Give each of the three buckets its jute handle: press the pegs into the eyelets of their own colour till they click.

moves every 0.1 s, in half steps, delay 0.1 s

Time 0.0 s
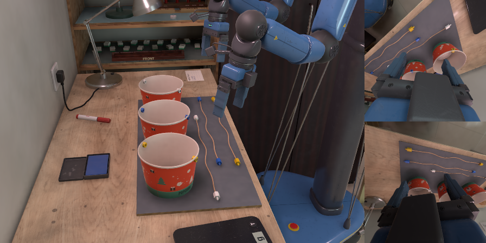C530 R530616574491598485547492412094e597586625 L533616474481598498438487422094e605586518

hold
B501503500
B503511501
B506522501
B508533502
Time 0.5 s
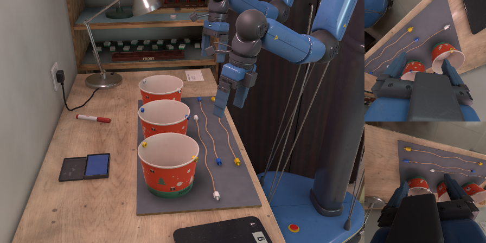C530 R529616571491598485547491412094e596586623 L533615472481598498438486422094e605586516

B511542502
B513549503
B514555503
B515558504
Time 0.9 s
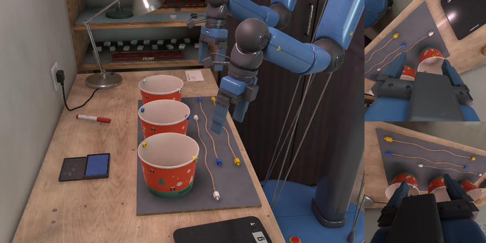C530 R525616550491598485548491413094e593586605 L530616450481598498439487422094e602586498

B515560503
B515559503
B514557503
B514553504
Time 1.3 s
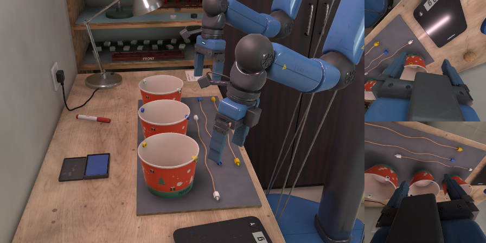C530 R521616521491598485549492413094e588586577 L526616422481598498440487421094e598586470

B512547503
B510539502
B508530502
B505520501
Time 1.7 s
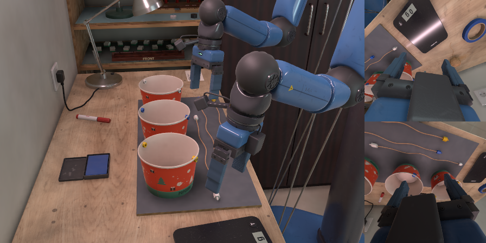C530 R518616499491599486550492414094e584586555 L524617399481598498440487421094e595586448

R502498508 B502509500
hold
hold
L501496506
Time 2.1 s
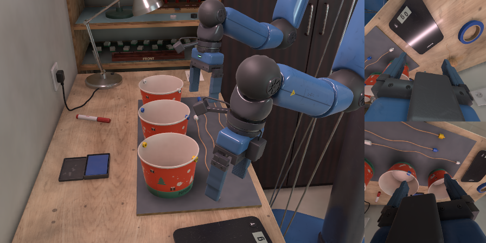C530 R517616495491599486550492414094e583586549 L523617396481598498441487421094e594586443

hold
hold
R501502503500504500500 L501504503499502502500 B500500500
R502504516499510502460 L502504516496504502460
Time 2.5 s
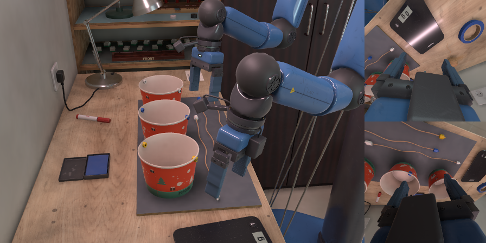C530 R517616496491598485549491413094e583586549 L523616397481598498440487421094e595586443

R501506534495520504460 L503504531493508503460
R503508550492526504460 L504504544491510506460
R504512563491534506460 L505510557489514509500
R504514570492542509460 L506516567489516509460
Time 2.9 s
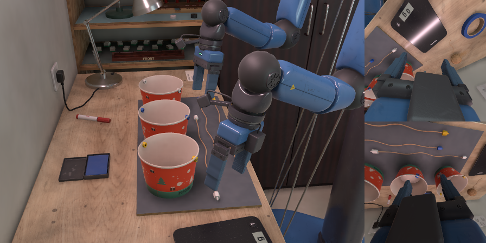C530 R517618505486598483535489407069e588588554 L524618405477597493436480426084e599588448

R504516577491548511463 L505518571489518509460
R503518582488550511500 L506518574488520511461
R502518583489550509500 L506518577491522511500
R505518583492550509500 L505518578493520510500
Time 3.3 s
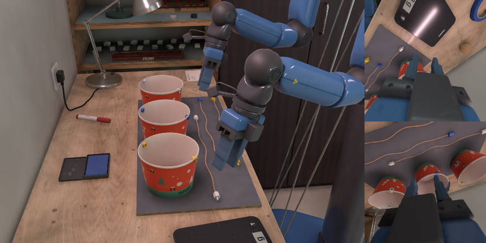C530 R518621522472594482499482402037e602590564 L525622421469594489428469438028e612590457

R503518582493548507500 L505518575496520507500
R501518580492548504500 L506518574499520504500
R502516579493548500500 L505520571501520503500
R504518577492546497500 L504522570500522500500
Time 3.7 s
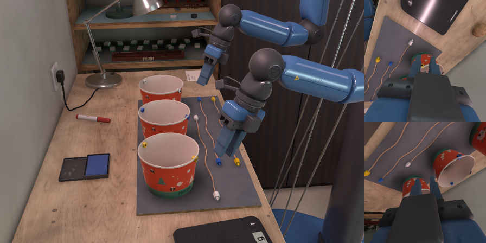C530 R519625539463592488468475408025e614590569 L526625436463592490422464450024e623590461

R502522576489546495500 L504524570499522497500
R502528576484546492500 L505530571502520494500
R501534573482544488500 L506536567501520488500
R502538569480542484500 L504538563498520484500
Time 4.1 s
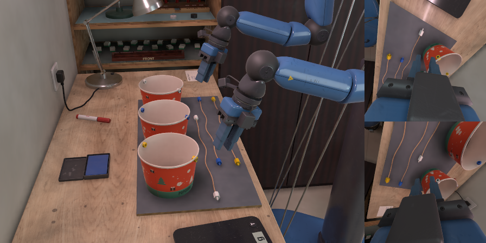C530 R519630556464593492437469428025e619589567 L527631451464593496414465463024e627590460

R502542562476540482500 L503540557498518482500
R501544559474538478500 L503540553497518479500
R501542556474536478500 L504538551497516479500
R502542554475534476500 L503538553496516481500
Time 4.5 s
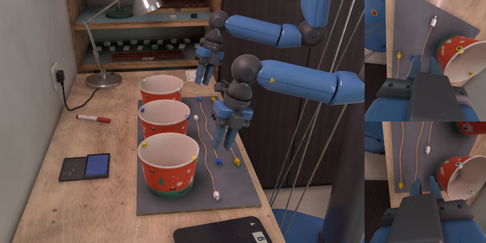C530 R520640572475595482413470461025e613590565 L528641466479598498405479479024e621590458

R504542555475530476500 L503540553495514479500
R501542556475524476500 L503540553495512479500
R500538550477516480500 L505534547495508482500
R501532542481510485500 L503528538496506485500
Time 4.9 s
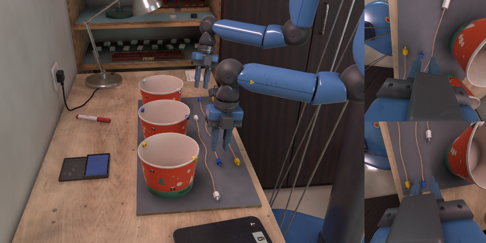C530 R520650584488594467403482486025e601590568 L529650477494600495401493489024e611590460

R503520528488504489500 L502518526498502489500
R502510518494502494500 L502510516499500494500
R503504507 L503506507499500497500
hold
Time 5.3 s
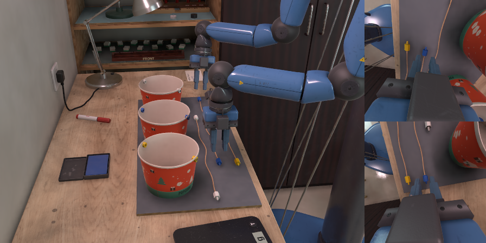C530 R520654590493591460401488491025e593589573 L529654483501600493400500490024e605590462

hold
L500498500
hold
hold
hold
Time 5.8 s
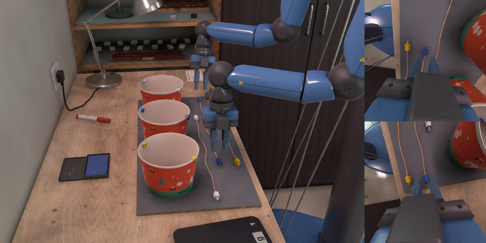C530 R520654589493591460401488490025e593589573 L530654483501600493400500490024e605590462

R499508497 L500508500
R499518494 L501518498
R497528491 L500530500
R496536488 L500538500
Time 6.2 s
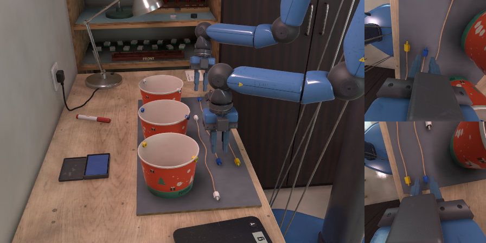C530 R520656589493591460401488490025e593589573 L530656483501600493400500490024e605590462

R496534488 L498534499
R497524491 L499526497
R499514494 L501516498
R501508496 L501508498
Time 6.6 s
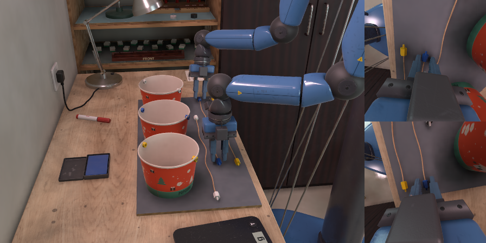C530 R519663586493591460401488490025e592589574 L529664482501600493400500490024e603589463

hold
hold
R501502498498500499476 L499500502500500500476
hold
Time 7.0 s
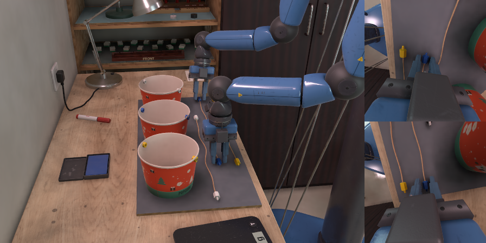C530 R519664586493592460401488490024e592589574 L530665482501600493400500490024e603589463

hold
hold
hold
hold
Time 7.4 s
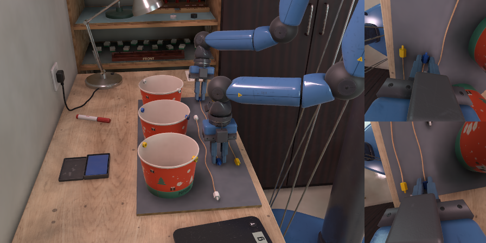C530 R519664586493591460401488490014e592589574 L530665482501600493400500490015e603589463

hold
hold
R499494502502500501500 L500494500501500503500
R501486503505502503500 L500488500501502506500
R500472500511508505500 L502478501504508508500
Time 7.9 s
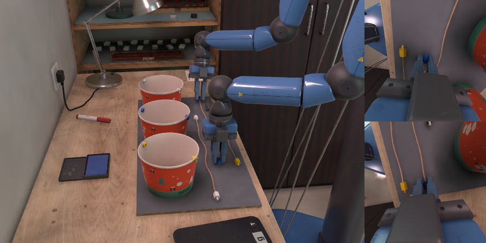C530 R519663586492592461401488491014e592589573 L529664482500600493400499491014e604589463

R499458494514516504500 L502468501505514511500
R494440484517526507500 L499458504505522518500
R492428473519534508500 L498450506505530521500
R490424462518540509500 L496446507503538521500
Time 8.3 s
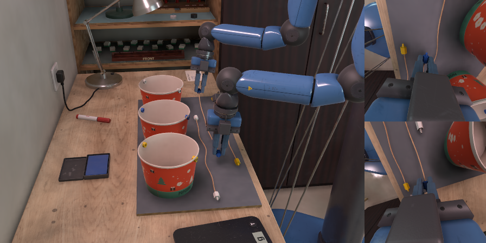C530 R518653584483595474401484504014e600590569 L529656483488599498401488504014e611590461

R486426452514546512500 L492446509502542523500
R484432446508546513500 L492448509500542522500
R484440441504544512500 L492450509497540522500
R484452431498546511500 L489450509495542521500
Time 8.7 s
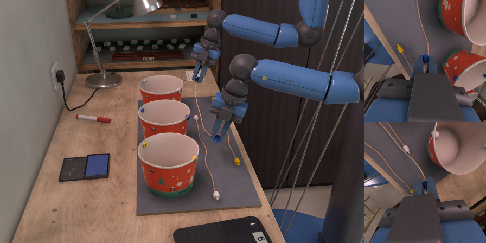C530 R515637573469595492410474535014e611590565 L528644485472596505410472534014e619590458

R481462420491546511500 L486448510493544517500
R481468410482546505500 L481450514490544515500
R479474406474546502500 L477454516488544511500
R474478413472544498500 L472460517486544507500
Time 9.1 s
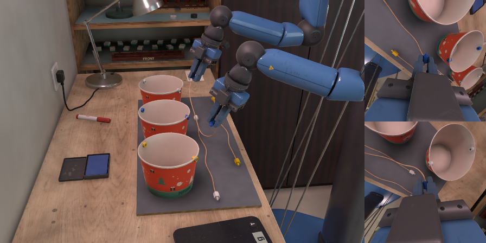C530 R512628555462592496430474566014e612590567 L524633488462592510431465564014e622590457

R468482426471542497500 L471470519485544504500
R451486448472544498500 L474482517484544502500
R436490469475546498500 L479492510482544498500
R418496486478546500500 L484502506482544495500
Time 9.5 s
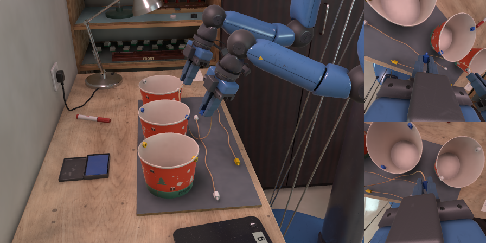C530 R502625540461591491457490590014e603590565 L518627491464592512458472587014e615590459

R406502497480546501500 L489510502482546491500
R404508493480546501500 L489514498482546488500
R404514481478544500500 L489516498483546486500
R411518467478544500500 L489514498486546486500
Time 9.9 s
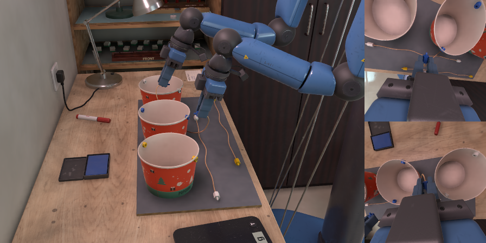C530 R482626538457590491490506599014e586588562 L516629492475596510490487599014e606590462

R421522456478544500500 L491514496487546484500
R436522448481538499500 L492512497490540486500
R453520444484532499500 L494510498492534487500
R472516452490522501500 L494508498495524489500
